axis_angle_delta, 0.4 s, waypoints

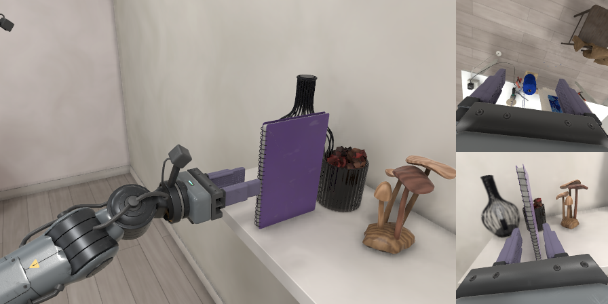R 441 -661 1253, 91 -42 -1, -42 -91 0, 40. L 318 35 1345, 1 -2 -100, -32 -95 2, 94. Base. Camera -28 -944 1561, 75 52 -42, 58 -82 2

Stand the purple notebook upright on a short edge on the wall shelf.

right position: -6.0 2.8 0.8; gripper: 8.5
left position: 0.0 0.0 0.0
base: 0.0 0.0 0.0
